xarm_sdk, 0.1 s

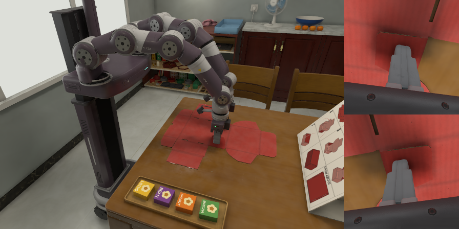R 553 -76 809, -1 0 -100, 0 100 0, 0. L 553 69 810, 0 -2 -100, 0 100 -2, 0. Base. Camera 660 -858 1432, -32 79 -53, 93 36 -3
right.set_servo_cartesian([553.3, -75.8, 808.9, -179.8, -0.6, 179.9])
right.set_gripper_position(0)
left.set_servo_cartesian([552.9, 69.1, 809.6, -179.0, 0.1, -179.9])
left.set_gripper_position(0)
base.move(0.0, 0.0, 0.0)

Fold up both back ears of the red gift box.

right.set_servo_cartesian([553.1, -76.1, 805.7, -179.9, -0.5, 179.9])
left.set_servo_cartesian([552.2, 69.5, 806.2, -179.2, -0.1, -179.9])
left.set_gripper_position(1)
base.move(-0.1, 0.0, 0.0)
